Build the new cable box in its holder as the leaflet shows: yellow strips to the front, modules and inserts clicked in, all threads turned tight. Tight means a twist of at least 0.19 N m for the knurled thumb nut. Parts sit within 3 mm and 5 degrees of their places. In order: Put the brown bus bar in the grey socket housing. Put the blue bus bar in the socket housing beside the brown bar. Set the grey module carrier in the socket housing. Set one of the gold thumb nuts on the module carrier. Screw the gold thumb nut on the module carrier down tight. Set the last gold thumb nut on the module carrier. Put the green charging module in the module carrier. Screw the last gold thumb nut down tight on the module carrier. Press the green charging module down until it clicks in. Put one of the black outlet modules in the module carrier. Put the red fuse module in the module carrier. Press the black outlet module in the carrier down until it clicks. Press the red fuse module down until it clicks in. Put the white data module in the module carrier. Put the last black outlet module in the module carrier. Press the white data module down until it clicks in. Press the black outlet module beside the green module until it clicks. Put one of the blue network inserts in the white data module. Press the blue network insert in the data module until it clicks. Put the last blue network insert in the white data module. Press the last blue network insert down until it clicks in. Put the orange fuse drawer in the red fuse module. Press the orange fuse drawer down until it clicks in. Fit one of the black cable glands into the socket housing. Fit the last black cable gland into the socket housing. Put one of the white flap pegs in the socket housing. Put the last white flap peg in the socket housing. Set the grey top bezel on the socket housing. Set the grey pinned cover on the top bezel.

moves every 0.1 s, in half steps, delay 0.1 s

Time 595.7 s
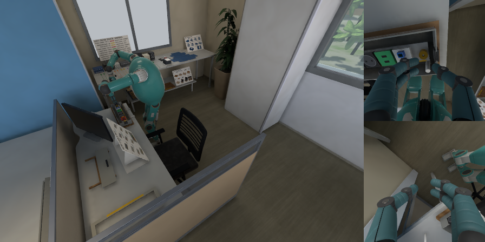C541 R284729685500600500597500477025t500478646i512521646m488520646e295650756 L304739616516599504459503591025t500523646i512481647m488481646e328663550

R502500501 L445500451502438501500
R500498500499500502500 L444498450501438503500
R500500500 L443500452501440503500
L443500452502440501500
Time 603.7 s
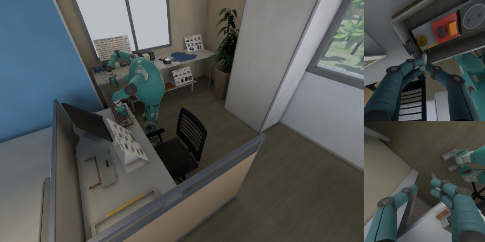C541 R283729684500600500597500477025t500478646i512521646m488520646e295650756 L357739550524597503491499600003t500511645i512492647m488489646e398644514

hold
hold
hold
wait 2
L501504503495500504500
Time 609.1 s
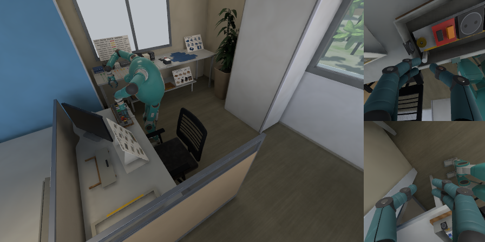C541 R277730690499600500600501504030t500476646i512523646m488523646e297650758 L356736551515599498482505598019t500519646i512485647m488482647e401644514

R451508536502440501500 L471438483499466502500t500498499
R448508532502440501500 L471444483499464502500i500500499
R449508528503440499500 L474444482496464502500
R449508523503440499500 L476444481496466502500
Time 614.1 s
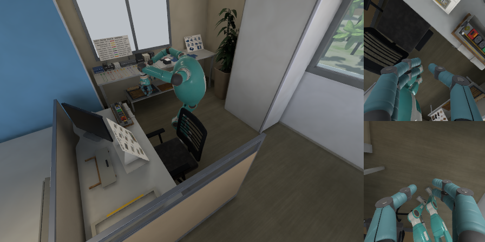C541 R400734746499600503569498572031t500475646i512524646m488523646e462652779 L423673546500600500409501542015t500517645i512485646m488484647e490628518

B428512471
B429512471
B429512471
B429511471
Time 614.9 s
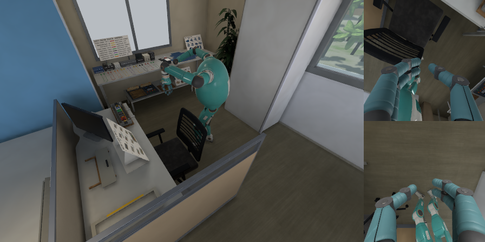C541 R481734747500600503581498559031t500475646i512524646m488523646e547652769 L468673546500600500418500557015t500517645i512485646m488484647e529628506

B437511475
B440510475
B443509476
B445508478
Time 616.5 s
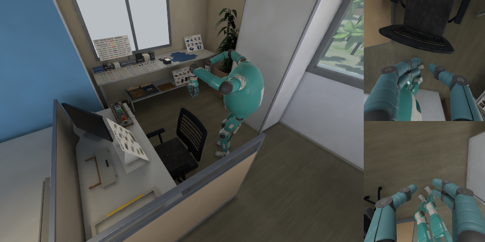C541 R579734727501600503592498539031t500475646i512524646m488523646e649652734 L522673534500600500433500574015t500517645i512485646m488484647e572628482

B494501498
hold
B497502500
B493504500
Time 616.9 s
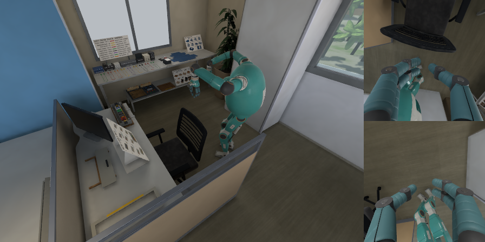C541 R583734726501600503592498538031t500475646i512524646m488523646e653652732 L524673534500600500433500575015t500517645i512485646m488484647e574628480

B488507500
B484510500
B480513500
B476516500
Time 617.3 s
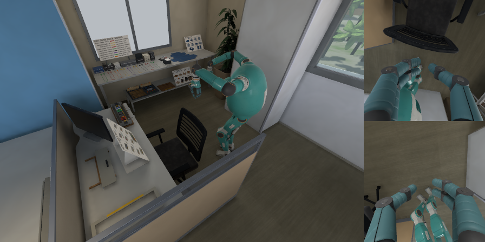C541 R586734722501600503592498538031t500475646i512524646m488523646e655652727 L526673530500600500433500575015t500517645i512485646m488484647e576628476

B472518500
B468520500
B465522500
B462524500
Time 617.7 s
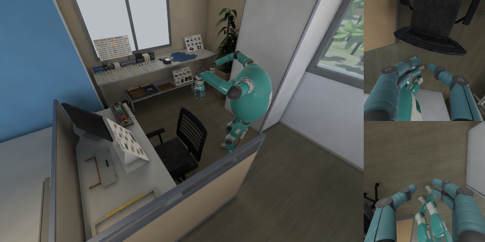C541 R593734709501600503592498538031t500475646i512524646m488523646e663652715 L533673517500600500433500575015t500517645i512485646m488484647e584628463

B459526500
B456529500
B453531501
B450532501
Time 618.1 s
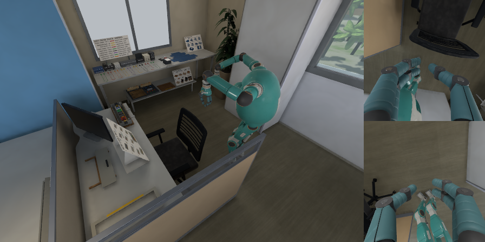C541 R604734691501600503592498538031t500475646i512524646m488523646e674652696 L544673499500600500433501575015t500517645i512485646m488484647e595628445

B448533500
B446534500
B445536500
B444537500
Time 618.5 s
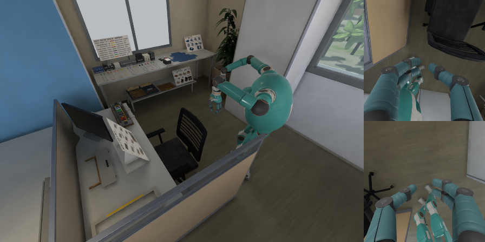C541 R618734667501600503592498538031t500475646i512524646m488523646e688652673 L559673475500600500433500575015t500517645i512485646m488484647e609628421

B442537500
B441538500
B439539500
B439539500
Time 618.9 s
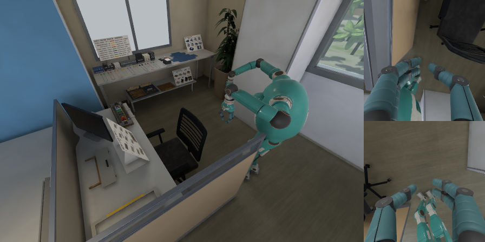C541 R633734640501600503592498538031t500475646i512524646m488523646e703652646 L574673448500600500433500575015t500517645i512485646m488484647e625628395

B439539501
B440538501
B440539500
B441538500
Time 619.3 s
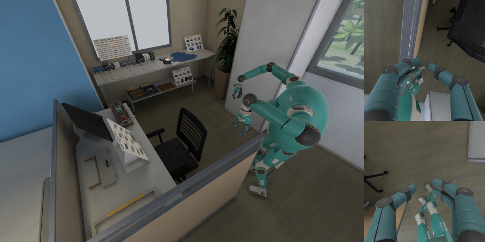C541 R650734612501600503592498539031t500475646i512524646m488523646e720652619 L591673420500600500433500574015t500517645i512485646m488484647e641628367

B441538500
B443537500
B446535500
B447533500
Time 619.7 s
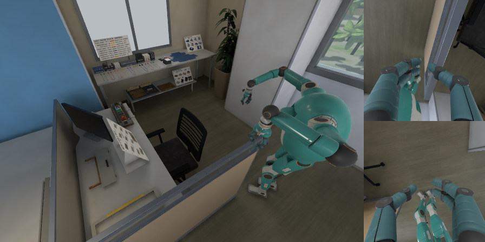C541 R666734585501600504592498538031t500475646i512524646m488523646e735652592 L607673393500600500433500574015t500517645i512485646m488484647e657628340

B449532500
B452531500
B454530501
B456528501
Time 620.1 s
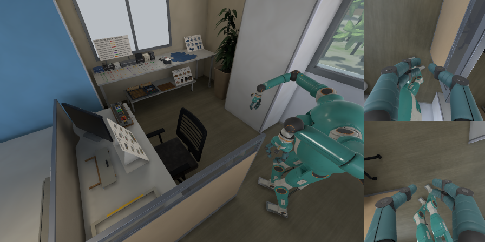C541 R680734562501600503592498538031t500475646i512524646m488523646e749652569 L621673370500600500433500574015t500517645i512485646m488484647e671628317

B460526500
B463524500
B466522500
B470519500
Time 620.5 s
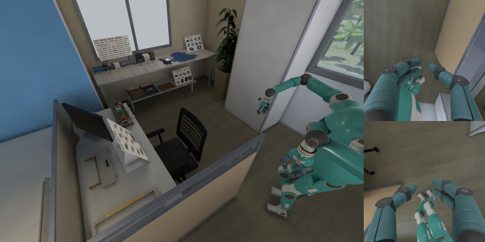C541 R691734544501600503592498539031t500475646i512524646m488523646e760652550 L632673351500600500433500574015t500517645i512485646m488484647e682628298

B474517500
B478514500
B482512500
B486509500
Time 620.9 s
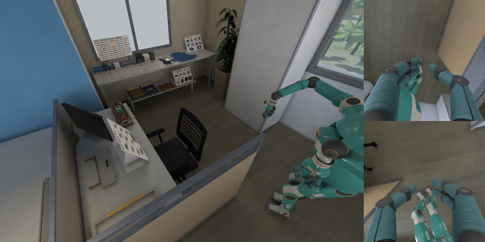C541 R698734531501600504592498539031t500475646i512524646m488523646e767652538 L639673339500600500433500574015t500517645i512485646m488484647e690628286

B490506500
B494504500
B499502501
B505504506
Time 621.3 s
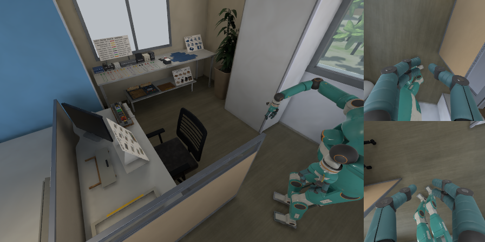C541 R701734527501600503592498539031t500475646i512524646m488523646e770652533 L642673334500600500433500574015t500517645i512485646m488484647e693628281

B512508515
B519514525
B525520534
B531526542
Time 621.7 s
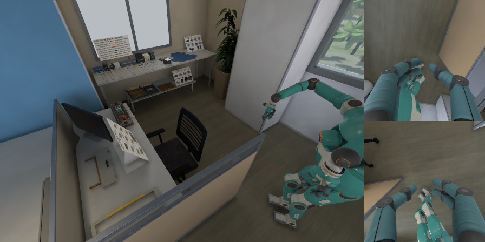C541 R690734523500600503590498543031t500475646i512524646m488523646e759652532 L640672329500600500430500571015t500517645i512485646m488484647e692628277

B536529548
B541533554
B544535559
B545537561
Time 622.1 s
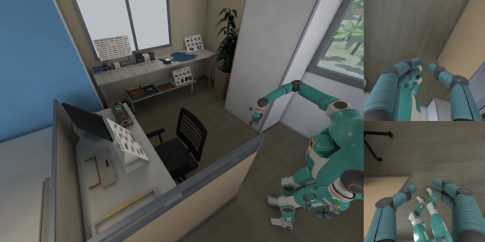C541 R652734506500600503583498555031t500475646i512524646m488523646e719652525 L631672306500600500420500560015t500517645i512485646m488484647e691628263

B547538563
B547539563
B546538562
B544536559
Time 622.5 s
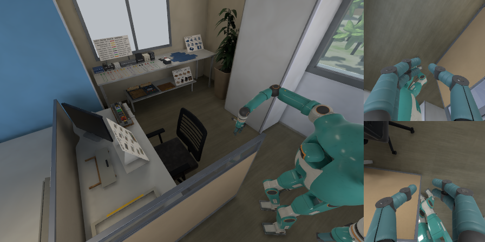C541 R607734475500600503571498570031t500475646i512524646m488523646e670652507 L625673275500600500410500544015t500517645i512485646m488484647e692628244

B541533555
B536529549
B531525542
B526520535
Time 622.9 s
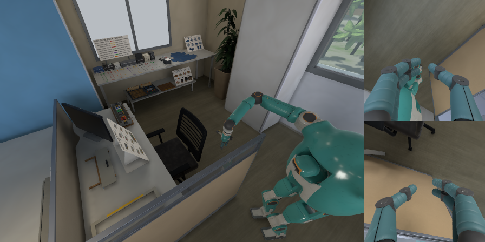C541 R573734441499600503558498581031t500475646i512524646m488523646e630652483 L625673246500600500404500528015t500517645i512485646m488484647e696628228

B520515526
B513509517
B506504508
B504502502
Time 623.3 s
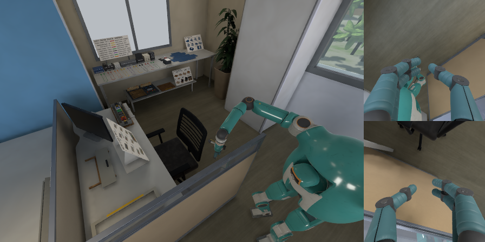C541 R559734422499600504551498586031t500475646i512524646m488523646e611652469 L626673232500600500402500520015t500517645i512485646m488484647e699628220

B511503500
B521505501
B531508503
B539511504
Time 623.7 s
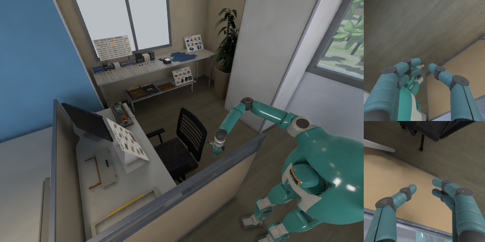C541 R555734420498600503551498586031t500475646i512524646m488523646e606652466 L624672231500600500402500519015t500517645i512485646m488484647e695628218

B546513504
B552514505
B558515506
B561516506
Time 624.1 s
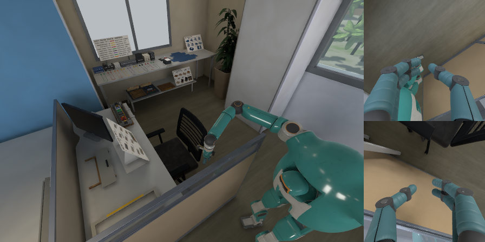C541 R535734409498600503549498587031t500475646i512524646m488523646e586652456 L607672221500600500402500518015t500517645i512485646m488484647e679628209

B564517505
B565518505
B564517506
B561517506
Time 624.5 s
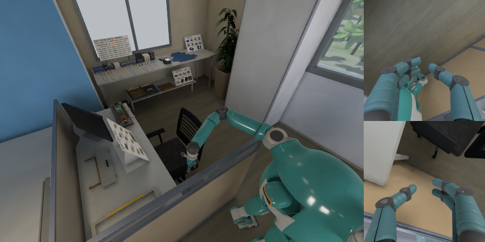C541 R508734393498600503548498588031t500475646i512524646m488523646e558652442 L582673207500600500401500516015t500517645i512485646m488484647e655628196

B558516506
B555515505
B549513504
B543511504
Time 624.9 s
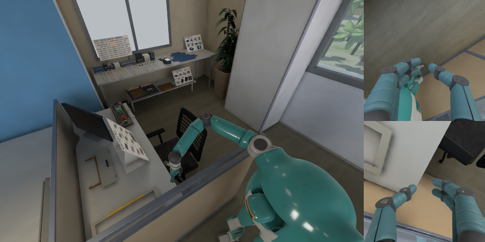C541 R482734378499600503546498589031t500475646i512524646m488523646e532652427 L560673193500600500401500514015t500517645i512485646m488484647e633628184

B534509503
B526507502
B517504502
B507502501
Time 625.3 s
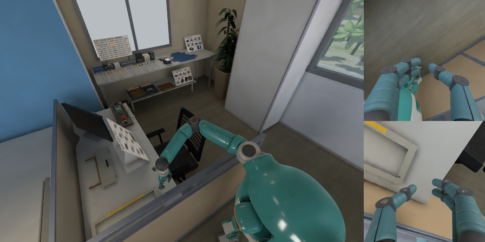C541 R467734369499600503545498589031t500475646i512524646m488523646e516652419 L546673184501600500401501514015t500517645i512485646m488484647e620628176

hold
hold
hold
hold
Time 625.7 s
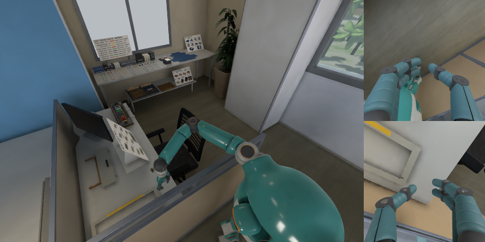C541 R466734368498600503545498589031t500475646i512524646m488523646e515652418 L546673184500600500401500513015t500517645i512485646m488484647e618628176

hold
hold
hold
R482502503500484500500
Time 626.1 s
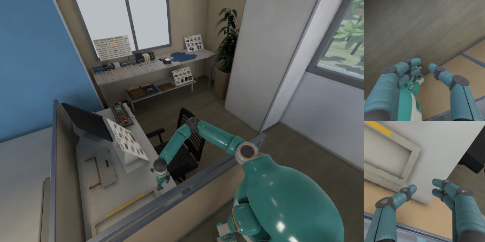C541 R466734368498600503545498589031t500475646i512524646m488523646e515652418 L545673184500600500401500513015t500517645i512485646m488484647e618628176

R462506505501466498500
R446508505503450499500
R435508503503440499500
R432508497504436498500
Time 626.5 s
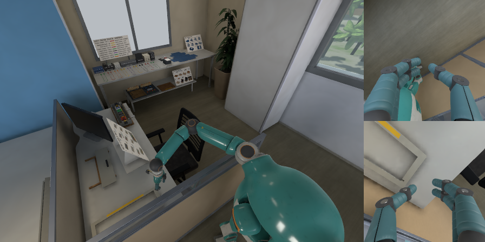C541 R458735369498600503523497597031t500475646i512524646m488523646e512654415 L545673184500600500401500513015t500517645i512485646m488484647e618628176

R433508491504436498500
R433510483503436499500
R435514480503438499500
R447532483503448499500
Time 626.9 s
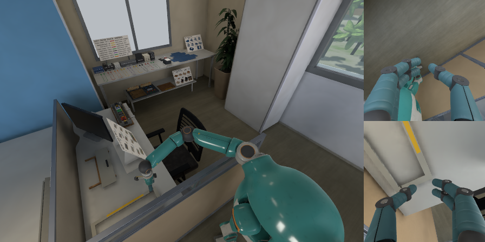C541 R443737367498600504475495597031t500475646i512524646m488523646e505659403 L545673184500600500401500513015t500517645i512485646m488484647e618628176

R463548487503462499500
R480550495502478501500
R494538499
R500520500
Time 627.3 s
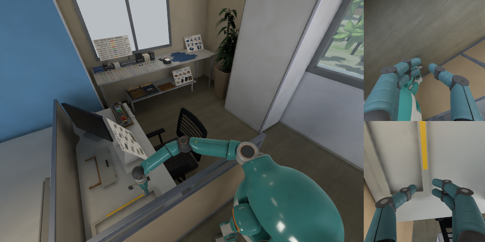C541 R434746365497600505448495585031t500475646i512524646m488523646e501666392 L545673183500600500401500513015t500517645i512485646m488484647e618628176

hold
hold
hold
hold
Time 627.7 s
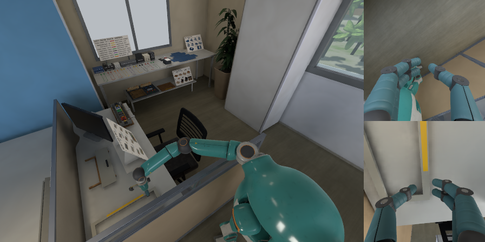C541 R434748365497600505448494585031t500475646i512524646m488523646e501668391 L545673184500600500401500513015t500517645i512485646m488484647e618628176

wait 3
R500526507
R502550513498500499500
R501552510
R498536503
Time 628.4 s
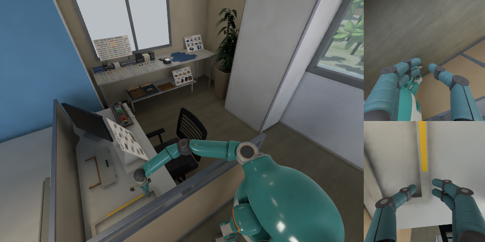C541 R435754366497600504448495585031t500475646i512524646m488523646e501671391 L545673183500600500401500513015t500517645i512485646m488484647e618628175

R500520500
hold
hold
R500500500
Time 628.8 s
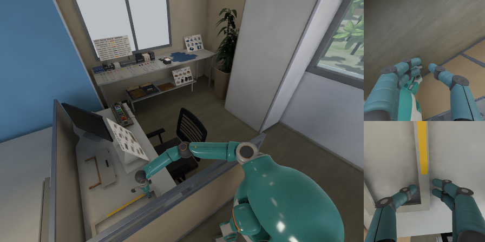C541 R435759367497600504448495585031t500475646i512524646m488523646e501674389 L545673184500600500401500513015t500517645i512485646m488484647e618628176

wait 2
Rt500505500i500496500m500496500
hold
Rt500505500i500496500m500496500
Rt500505500i500496500m500496500
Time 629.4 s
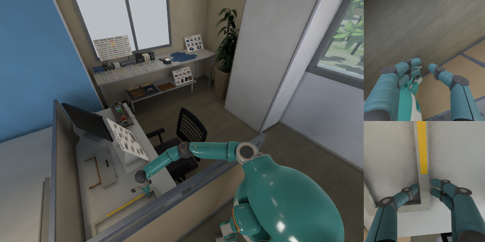C541 R435759367497600504448495585024t500480646i512521646m488520646e502674389 L545673184500600500401500513015t500517645i512485646m488484647e618628176

Rt500505500i500496500m500496500
Rt500505500i500496500m500496500
Rt500500499i500496500m500501500
Rt500506498i500497499m500496499
Rt500516493i500490496m500489496
Rt500524488i500483493m500482493
Rt500525487i500482492m500481492
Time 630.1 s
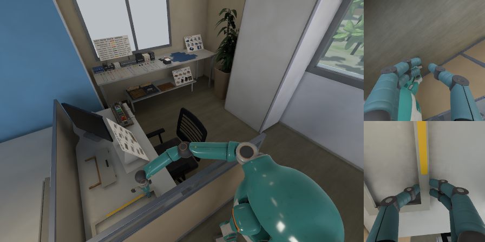C541 R435759366497600504448495585014t500485645i512516646m488517646e501674389 L545673184500600500401500513015t500517645i512485646m488484647e618628176

Ri500481492m500480492
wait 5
R502498501
hold
hold
hold
R515494514500498500500
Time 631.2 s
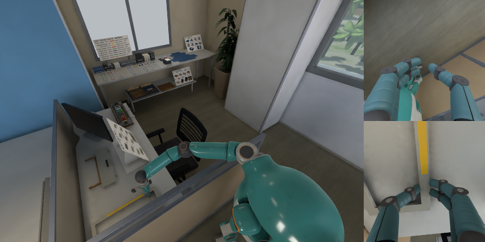C541 R435759367497600504448495585014t500485645i512516646m488516646e502674389 L545673184500600500401500513015t500517645i512485646m488484647e618628176

R532490528
R549492543
R560496547498498499500
R564498549
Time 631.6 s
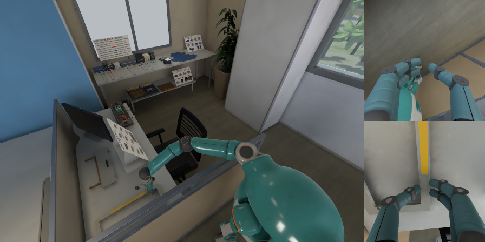C541 R441758372497600505447494585014t500485645i512516646m488516646e505671400 L545673184500600500401500513015t500517645i512485646m488484647e618628176

R564498549
R562498548
R564498549
R566498549e541468552
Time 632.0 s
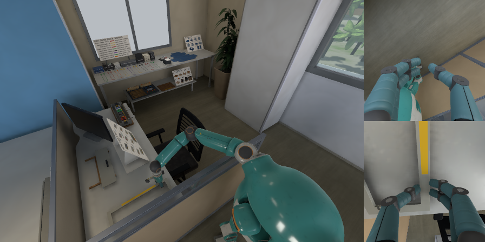C541 R455758383497600504446495584014t500485645i512516646m488516646e513665416 L545673184500600500401500513015t500517645i512485646m488484647e618628176

R565498548498502499500
R566498549500504500500
R569500548500506500500
R569498548498508499500
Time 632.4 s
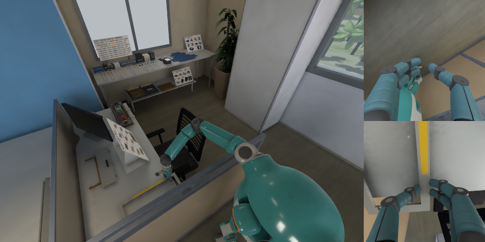C541 R470758394496600504448494585014t500485645i512516646m488516646e523659427 L545673184500600500401500513015t500517645i512485646m488484647e618628176

R570498546499508497500
R571498545499512497500
R572498543500514500500
R574498539500518500500
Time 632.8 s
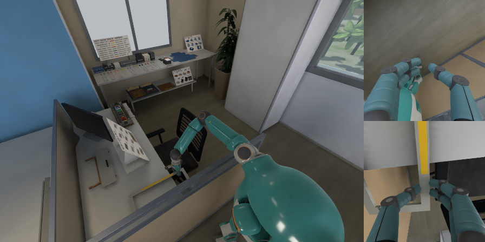C541 R486758404497600504454495589014t500485645i512516646m488516646e534652435 L545673184500600500401500513015t500517645i512485646m488484647e618628176

R575498538498522499500
R577498534498526499500
R576498529500530500500
R573500522500534500500
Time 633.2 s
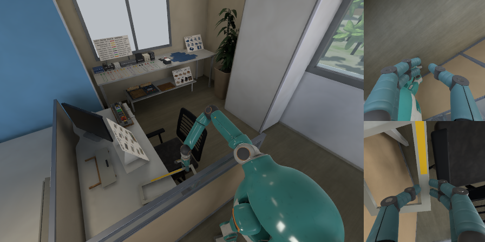C541 R502758412498600505469495595014t500485645i512516646m488516646e545645440 L545673184500600500401500513015t500517645i512485646m488484647e618628176

R562500516498534499500
R546498509498528499500
R530498504501522498500
R515498502501512498500
